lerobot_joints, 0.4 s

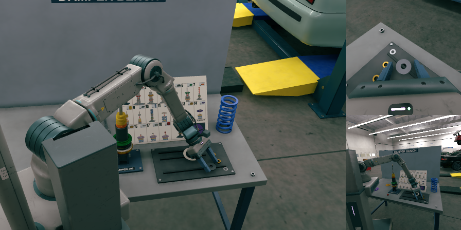R joints 75 74 -10 82 -66 39 -38, -18 -600 29, -67 -23 -70, -32 95 0, 59. Torso joints 590. Base. Camera -647 177 1053, 60 -51 -62, -61 -79 6
{"j1.pos": 75.5, "j2.pos": 74.4, "j3.pos": -10.4, "j4.pos": 81.9, "j5.pos": -66.2, "j6.pos": 38.7, "j7.pos": -38.0, "grip.pos": 53, "t1.pos": 589.8, "forward.pos": 0.0, "left.pos": 0.0, "turn_left.pos": 0.0}

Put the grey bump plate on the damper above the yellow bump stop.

{"j1.pos": 75.4, "j2.pos": 74.3, "j3.pos": -10.3, "j4.pos": 82.0, "j5.pos": -66.2, "j6.pos": 38.7, "j7.pos": -38.0, "grip.pos": 34, "t1.pos": 589.8, "forward.pos": 0.0, "left.pos": 0.0, "turn_left.pos": 0.0}
